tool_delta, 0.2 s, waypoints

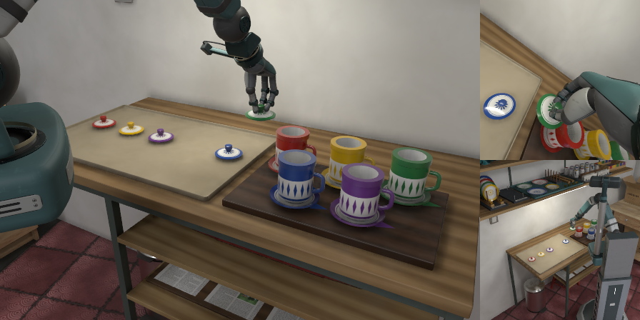R 47 318 955, 0 100 0, 67 0 74, 12, tips 15 33 124, 21 60 125, 4 60 125. Base. Camera 484, 0 44 90, 100 0 0

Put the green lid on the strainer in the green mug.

R442510486500500511488t500512497i500493498m500496498
